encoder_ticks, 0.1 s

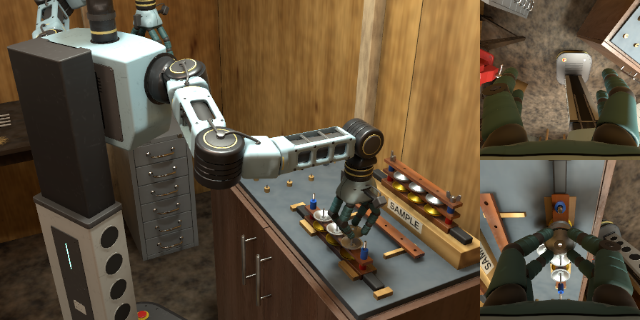R joints 103 134 -104 104 -100 88 1, 158 -622 117, 0 0 -100, -87 50 0, 18, tips 19 -16 131, 19 18 130, -19 18 130, -19 -18 130. L joints 112 54 -85 121 -66 103 -19, 362 172 332, 0 0 -100, 0 -100 0, 112, tips 19 66 131, 19 -66 131, -19 -66 131, -19 66 131. Torso joints 713. Base. Camera -776 -1010 831, 70 53 -48, 59 -81 -2
3220,3578,863,3235,910,3044,2063,18,19,-16,131,19,18,130,-19,18,130,-19,-18,130,3328,2662,1086,3427,1298,3219,1827,112,19,66,131,19,-66,131,-19,-66,131,-19,66,131,713,0,0,2048

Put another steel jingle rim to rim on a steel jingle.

3220,3580,862,3238,908,3042,2064,3,19,-10,129,19,7,127,-19,8,127,-19,-6,126,3328,2662,1086,3427,1298,3219,1827,112,19,66,131,19,-66,131,-19,-66,131,-19,66,131,713,0,0,2048
